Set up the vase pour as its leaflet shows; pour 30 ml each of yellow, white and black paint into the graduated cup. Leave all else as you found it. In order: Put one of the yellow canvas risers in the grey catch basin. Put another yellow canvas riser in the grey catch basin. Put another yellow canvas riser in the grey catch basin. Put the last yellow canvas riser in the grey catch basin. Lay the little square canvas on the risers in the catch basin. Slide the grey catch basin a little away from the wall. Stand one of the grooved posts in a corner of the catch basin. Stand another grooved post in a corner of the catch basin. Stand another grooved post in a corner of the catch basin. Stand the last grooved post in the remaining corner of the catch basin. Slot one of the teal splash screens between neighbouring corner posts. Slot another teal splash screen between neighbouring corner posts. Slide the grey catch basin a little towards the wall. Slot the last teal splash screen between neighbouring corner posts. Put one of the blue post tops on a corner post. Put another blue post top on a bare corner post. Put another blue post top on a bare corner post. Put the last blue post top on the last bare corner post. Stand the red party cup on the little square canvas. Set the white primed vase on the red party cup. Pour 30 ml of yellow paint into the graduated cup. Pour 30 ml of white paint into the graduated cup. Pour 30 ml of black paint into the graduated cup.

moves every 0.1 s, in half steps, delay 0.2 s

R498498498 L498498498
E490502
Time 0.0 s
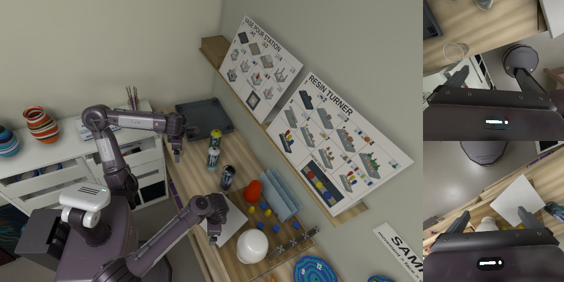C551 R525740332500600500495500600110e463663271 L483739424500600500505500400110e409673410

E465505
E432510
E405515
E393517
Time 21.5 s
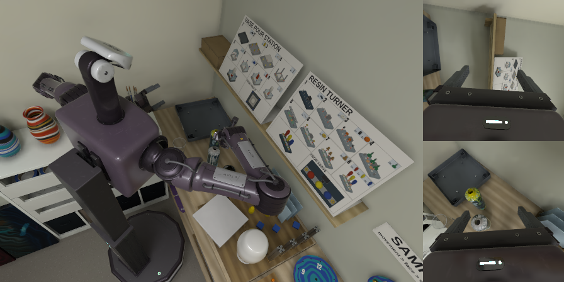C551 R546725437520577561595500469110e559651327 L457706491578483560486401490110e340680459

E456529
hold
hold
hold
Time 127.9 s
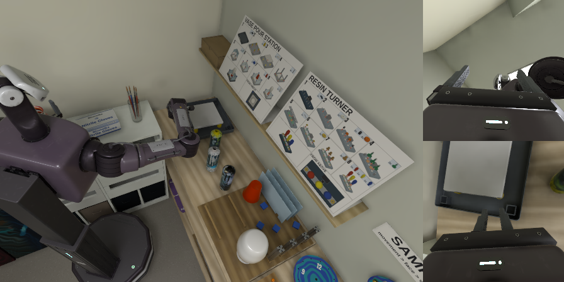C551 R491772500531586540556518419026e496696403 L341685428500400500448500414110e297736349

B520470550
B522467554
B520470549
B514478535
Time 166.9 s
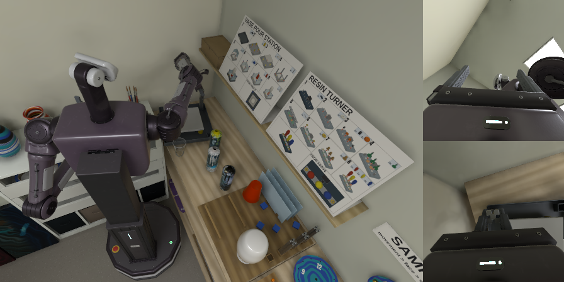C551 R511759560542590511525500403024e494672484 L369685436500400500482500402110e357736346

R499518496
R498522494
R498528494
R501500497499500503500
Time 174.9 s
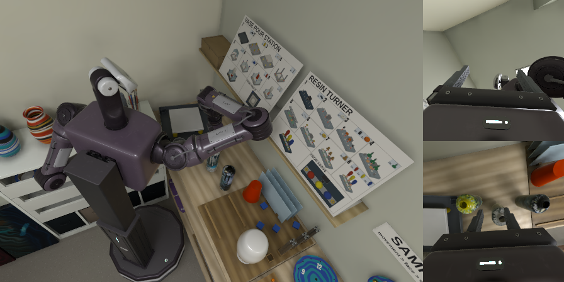C551 R538736444528596503531494405046e555644389 L410685449500400500434500425110e353735377

B493492420
B493492421
B494492424
B494492427
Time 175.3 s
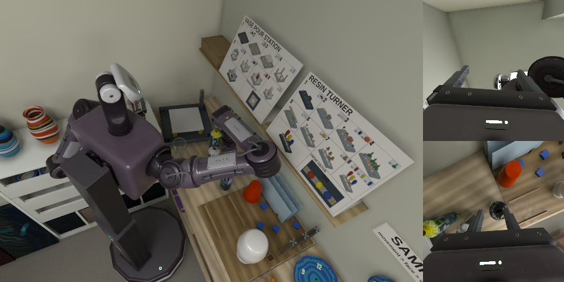C551 R553736411528596496506494400046e555644353 L430685448500400500417500444110e357735392

B494493430
B494493434
B495494440
B496494446
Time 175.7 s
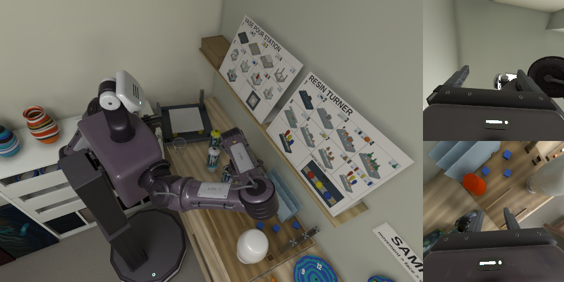C551 R559736379526596490484494401046e548644321 L448685442500400500407500464110e364735405

B496495452
B497496459
B497497467
B498497474
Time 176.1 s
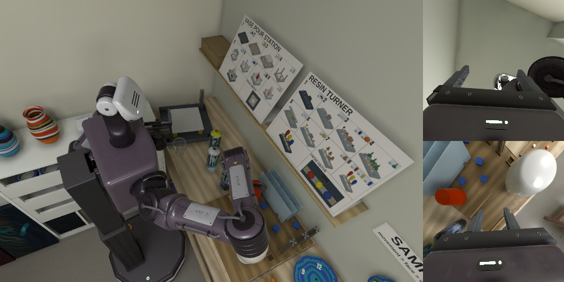C551 R559736355524596486468494405046e538644299 L459685436500400500402500479110e371735413

B498498482
B499499489
hold
hold
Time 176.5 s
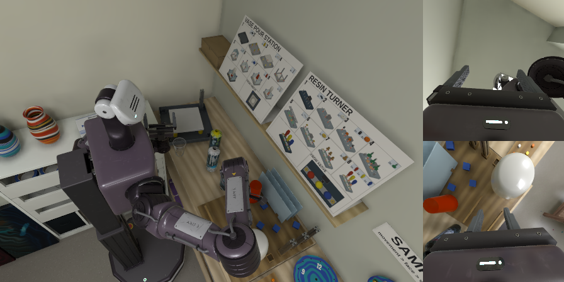C551 R557736345523596484461494408046e532644289 L464685432500400500401500486110e375735416

hold
hold
hold
R516504509506494504500
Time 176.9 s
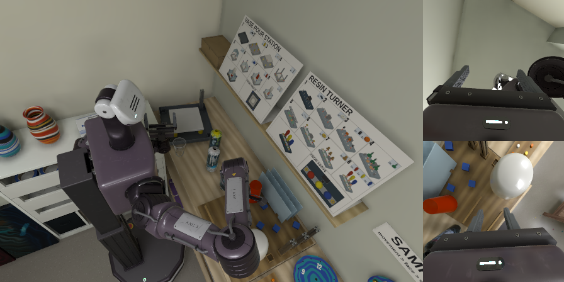C551 R557736345523596484461494408046e531644288 L464685433500400500401500487110e375735416

R539508519512484508500
R566508510514472508500
R590504493516462505500
R597496469512456502500
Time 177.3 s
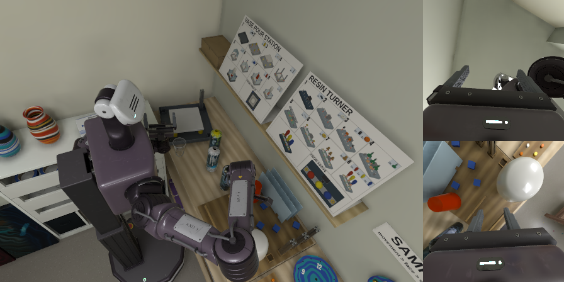C551 R564737347521597492469498405046e531646287 L464685433500400500401500487110e375735416

R594490449506454498500e487538458
R590494437502454494500e491546464
R584508431500454492500e493546470
R572530432498454490500e495548476
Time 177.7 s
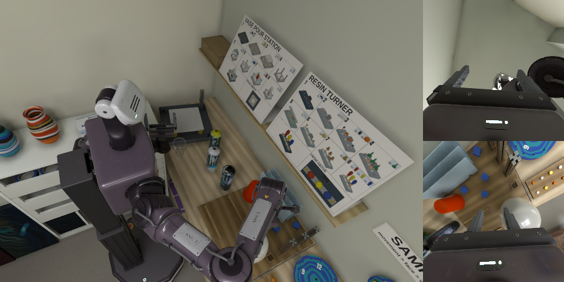C551 R585736339520598506502506400046e529654278 L464685432500400500401500487110e375735416

R560550436496456490500e497548482
R546558448494464492500e504538494
R535552465494472494500e508530502
R526538487498484496500e512518510
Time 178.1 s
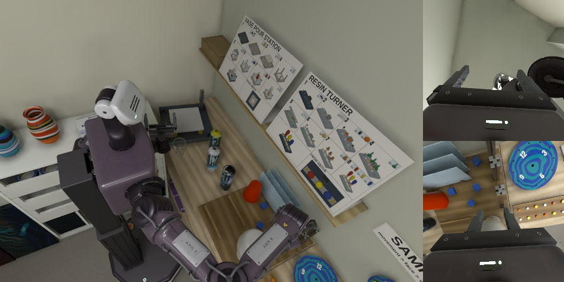C551 R601745324522597511535503406046e528665272 L464685432500400500401500487110e375735416

R518522503e514510514
R508508508
hold
hold
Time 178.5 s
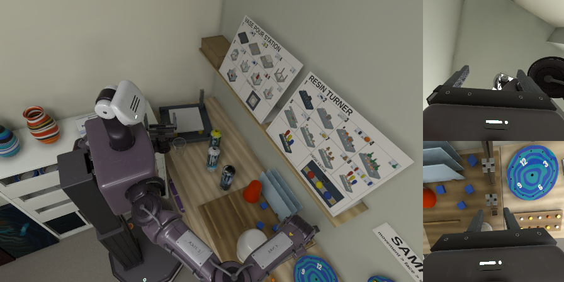C551 R607753322523597512544500410046e530669274 L464685432500400500401500487110e375735416

hold
hold
hold
R500498504
hold
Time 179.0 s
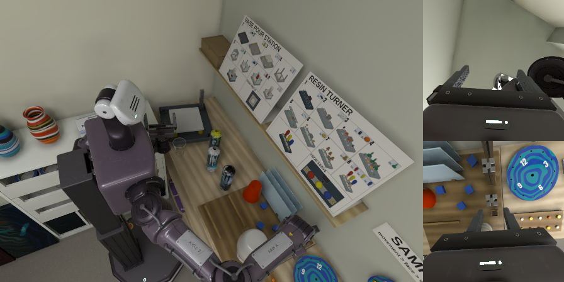C551 R607753322523597512544500410046e530669274 L464685432500400500401500487110e375735416

hold
hold
hold
hold
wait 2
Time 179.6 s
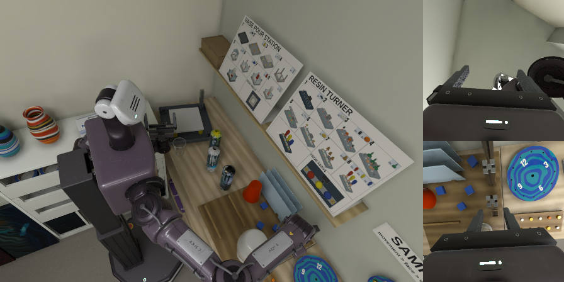C551 R607753322523597512544500410046e531669274 L464685432500400500401500487110e375735416

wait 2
R504506506
R514514512498498500500
R520520513
R520522513
R516518509
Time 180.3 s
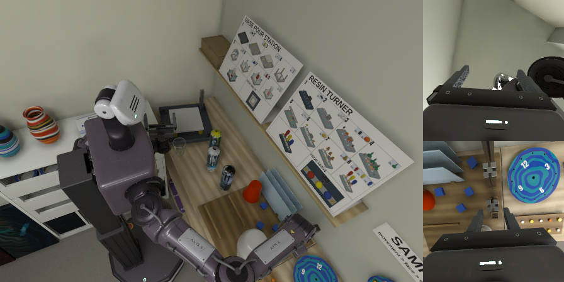C551 R610755324523597511545500410046e532669277 L464685432500400500401500487110e375735416

R510510508
R504504504
hold
hold
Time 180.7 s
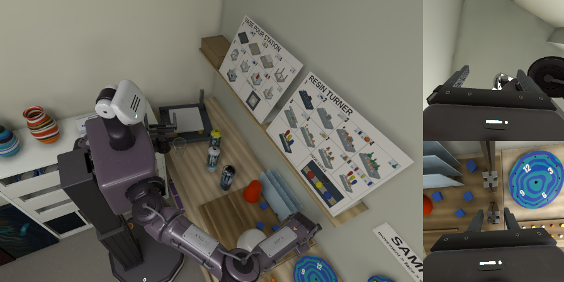C551 R613759325523597511545500410046e536670281 L464685432500400500401500487110e375735416

R496496502500500498460
R498498502500500498460
R498498500500500500460
hold
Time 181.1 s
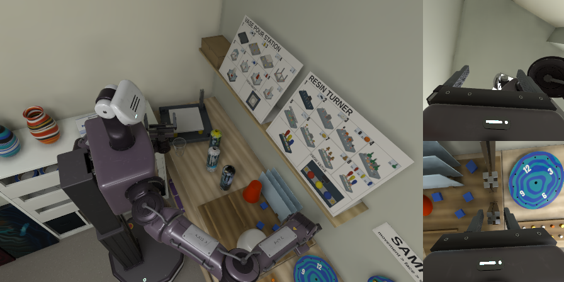C551 R614759326523597511545499410046e536670281 L464685432500400500401500487110e375735416

hold
R496496502500500500462
hold
hold
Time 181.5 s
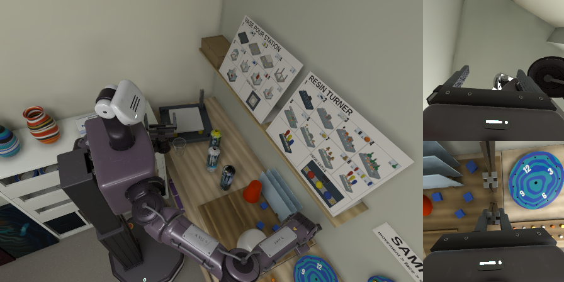C551 R614759325523597511545500410024e536670282 L464685432500400500401500487110e375735416

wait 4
R498484500
R498470500
R496464500
R496462500
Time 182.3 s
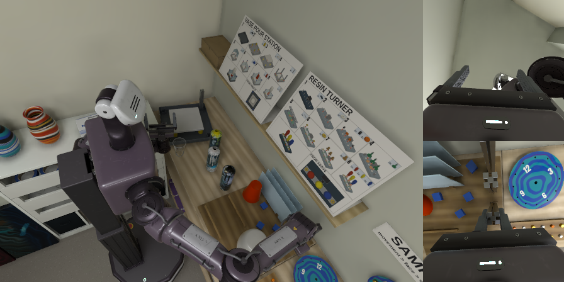C551 R614758325523597511545500410024e536670281 L464685432500400500401500487110e375735416

R496466500
R494472504
R481480517
R463482531500498500500
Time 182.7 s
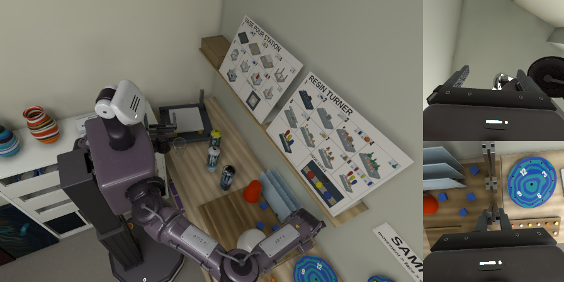C551 R614751325523597511545500410024e535668281 L464685432500400500401500487110e375735416

R440480552500494500500
R422474569500492500500e492488492
R413472575500492500500e494486496
R411472579500494500500e500488504
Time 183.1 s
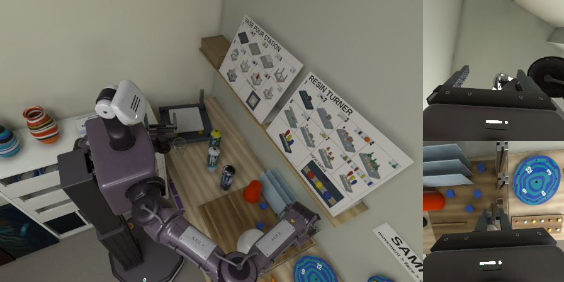C551 R606747332523597512546500411024e533667279 L464685432500400500401500487110e375735416

R411472579500494500500e506488512
R411472579500492502500e511482520
R411474579500492502500e515478528
R411474577500492500500e517476535
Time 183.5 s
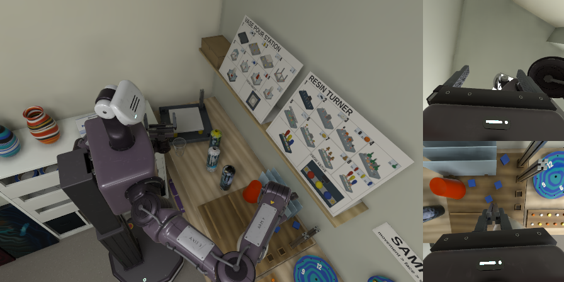C551 R587741349523597513551499414024e533664279 L464685432500400500401500487110e375735416

R411472579500492500500e518466545
R409472579500492502500e516452555
R411470579500492502500e516454563
R411472579500492500500e510446572
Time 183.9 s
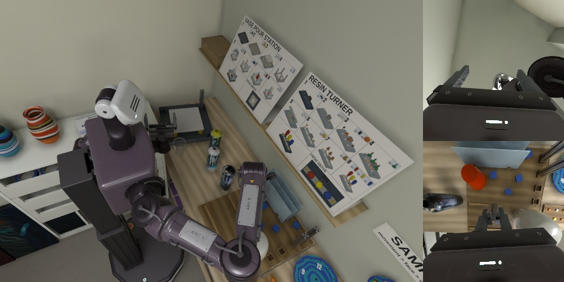C551 R568736366522597514556499417024e536658287 L464685432500400500401500487110e375735416

R411474579500492500500e505442578
R413472577500492500500e503452582
R413472577502492500500e501464584
R414474573502494500500e495468586
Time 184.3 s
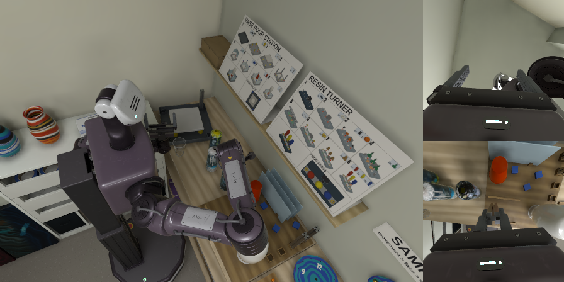C551 R548730384521597515561499421024e539646302 L464685433500400500401500487110e375735416

R424478565500494502500e493474578
R438480554500494502500e490480566
R455486538
R471490523500498500500
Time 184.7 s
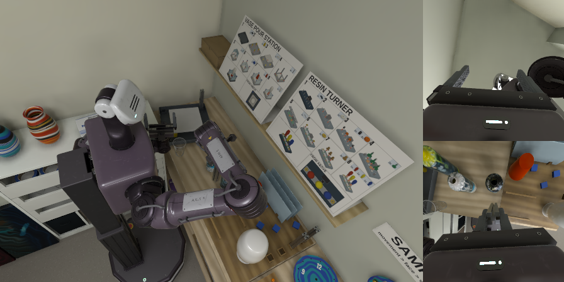C551 R530725400520597516565499424024e538638321 L464685433500400500401500487110e375735416

R484494511
R496496500502498500500
hold
hold
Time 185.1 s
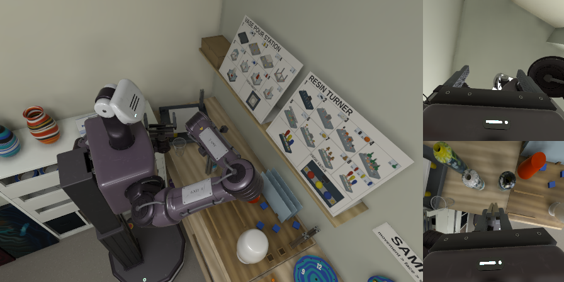C551 R523722407519597516566499425024e536636329 L464685433500400500401500487110e375735416

hold
hold
R498500498
R498500496
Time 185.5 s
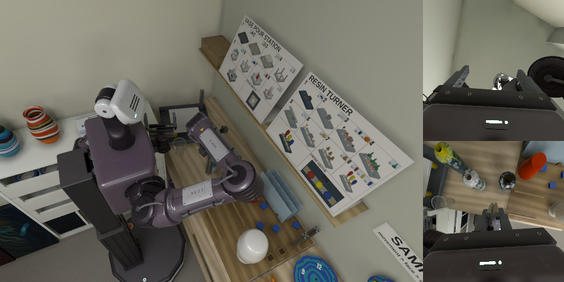C551 R523722406519597517567500426024e536636328 L464685433500400500401500487110e375735416

hold
hold
hold
B500500502
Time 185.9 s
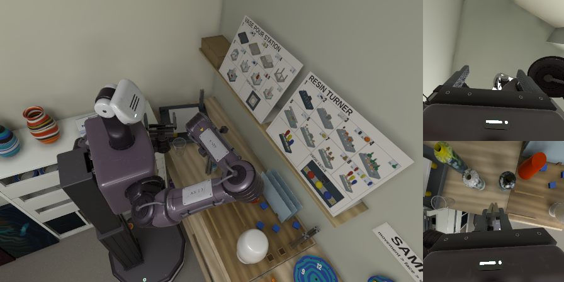C551 R523723406519597517567500426024e536636328 L464685433500400500401500487110e375735416

B501501509
B502503518
B502504528
B503505537
B504506545
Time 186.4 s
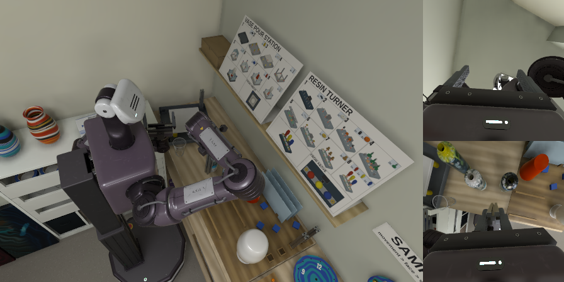C551 R522723409518597518569500428024e537636332 L462685434500400500401500484110e374735415

B504508553
B504509560
B505509565
B505510570
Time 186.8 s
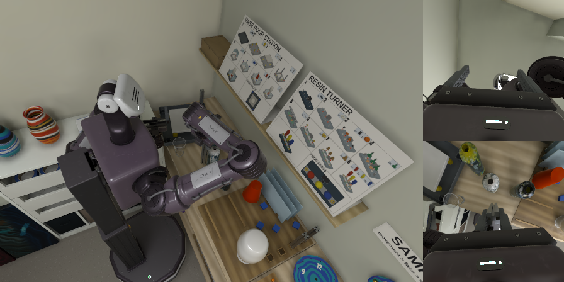C551 R516723424516597520578500438024e541636349 L453685440500400500404500471110e368735410

B506511574
B506511577
B506511578
B505511579
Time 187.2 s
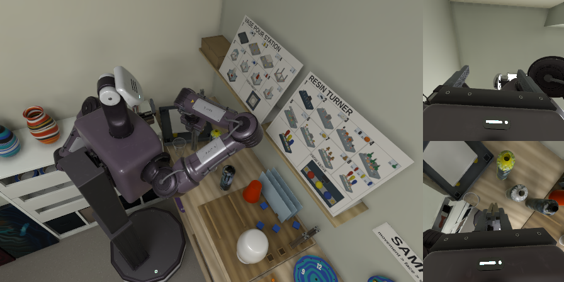C551 R501723445511597523590500456024e542636378 L436685448500400500413500451110e360735400

B506511578
B506511576
B505511573
B505510569
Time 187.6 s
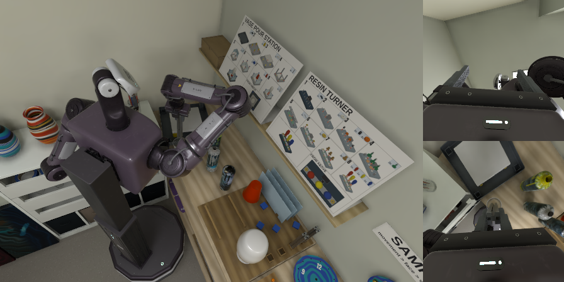C551 R480723465505597525598500479024e536636409 L416685452500400500427500431110e353735387

B505509563
B504508557
B504507550
B503505542
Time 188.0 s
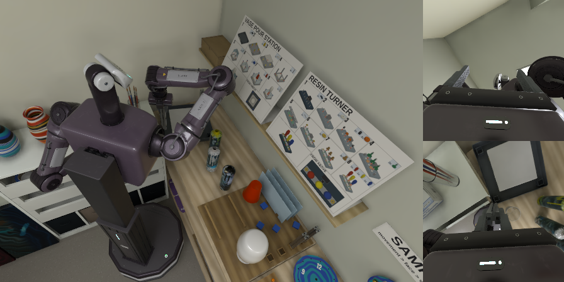C551 R457723478500597525600500500024e524636435 L397685451500400500444500417110e350735374

B503504533
B502503525
B501502515
B500501506
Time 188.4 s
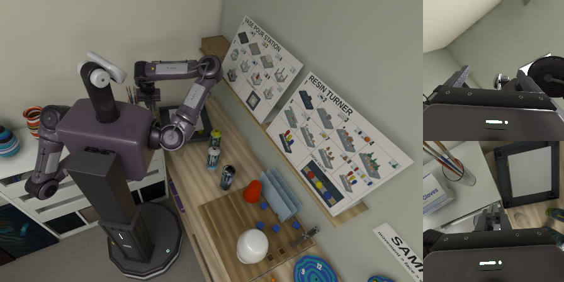C551 R442723483497597525599500514024e514636450 L386685449500400500455500411110e350735366

hold
hold
hold
hold
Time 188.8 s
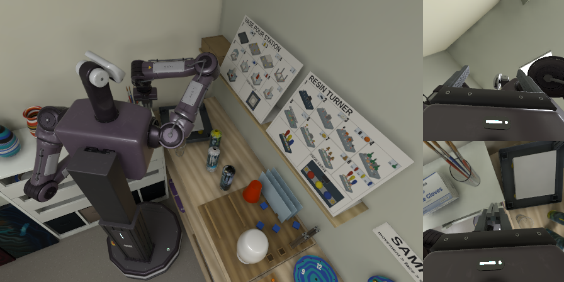C551 R439723484496597525599500516024e511636452 L384685448500400500458500409110e350735364

hold
hold
hold
R504506519
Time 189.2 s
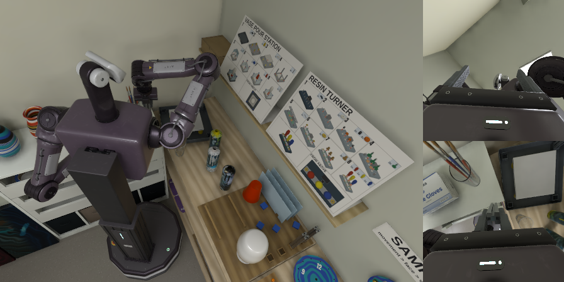C551 R439723484496597525599500516024e512636452 L384685448500400500458500409110e350735364

R506518544500498500500
R510530571500496500500
R511536594
R514542605500496500500
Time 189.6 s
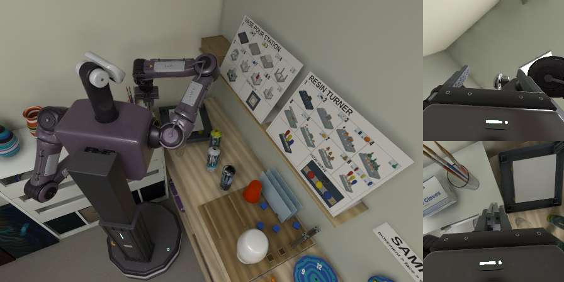C551 R440725491496597525598500518024e511638454 L384685448500400500458500409110e350735364

R515542606503494501500e477528526
R515542606503496501500e469528526
R515542606503496501500e463534531
R515540606503496501500
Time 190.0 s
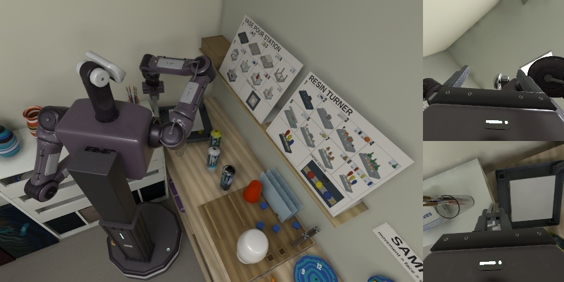C551 R443735514495597524598500521024e508645460 L384685448500400500458500409110e350735364

R513540603501496502500
R510540585500496500500
R509538562502496499500
R504534531
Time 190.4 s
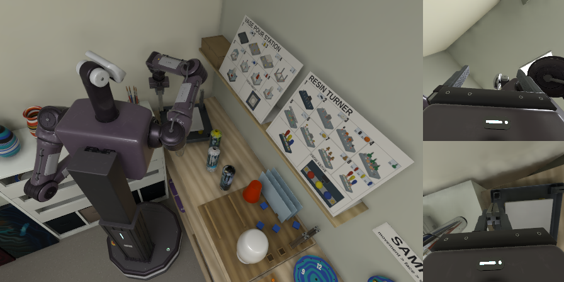C551 R446745538494597524597500524024e499653466 L384685448500400500458500409110e350735364

R500528507
R501514497
hold
R501498497
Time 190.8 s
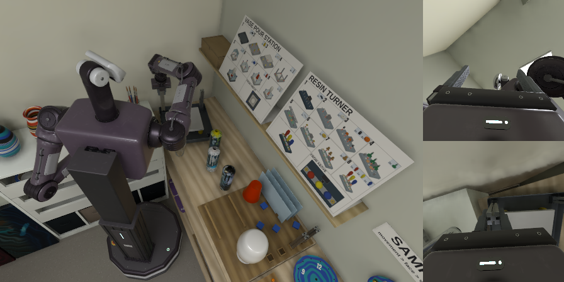C551 R446753544494597525597500525024e493660469 L384685448500400500458500409110e350735364

hold
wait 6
R503498498
hold
hold
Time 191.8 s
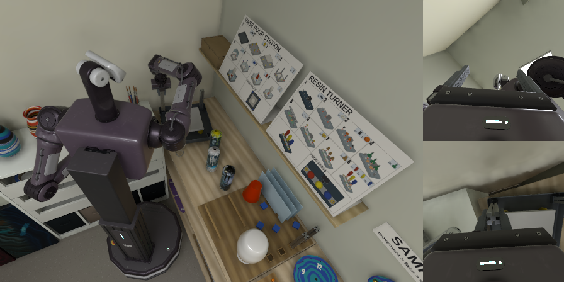C551 R446753544494597525597500525024e493660470 L384685448500400500458500409110e350735364

hold
hold
R501496497
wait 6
R502500499
R503504501
R502506503
R501506502
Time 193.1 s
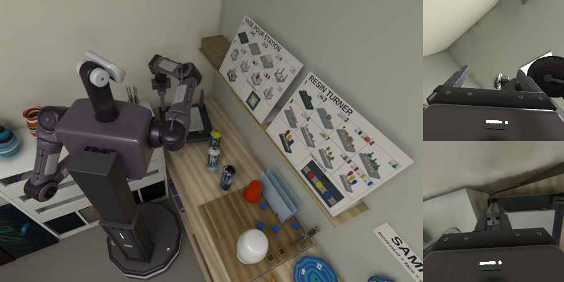C551 R447753544494597525597500525024e493660470 L384685448500400500458500409110e350735364

R502508499
R501510497
R501510497
R501508497
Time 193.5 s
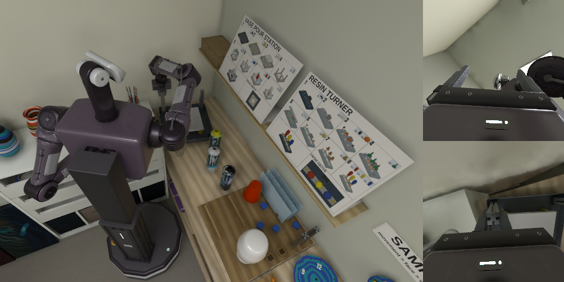C551 R447755545494597525597500525024e492662470 L384685448500400500458500409110e350735364

R502512496
R501514497
R502516499
R502518499
